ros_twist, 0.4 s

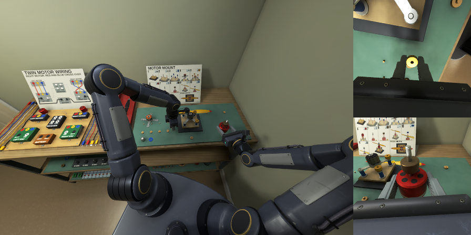R 504 -99 132, 78 57 -26, 59 -81 0, 57. L 444 198 64, 0 0 -100, -87 -49 0, 23. Base. Head 20 52. Camera 44 26 716, 58 21 -79, 35 -94 0

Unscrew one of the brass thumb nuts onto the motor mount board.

right_twist: {linear: {x: 0.000, y: 0.000, z: 0.000}, angular: {x: 0.00, y: 0.00, z: 0.00}}
right_gripper: {position: 0.047}
left_twist: {linear: {x: -0.001, y: 0.004, z: -0.077}, angular: {x: 0.00, y: 0.00, z: -0.15}}
left_gripper: {position: 0.000}
cmd_vel: {linear: {x: 0.000, y: 0.000}, angular: {z: 0.000}}
head: {pan: 0.00, tilt: 0.00}
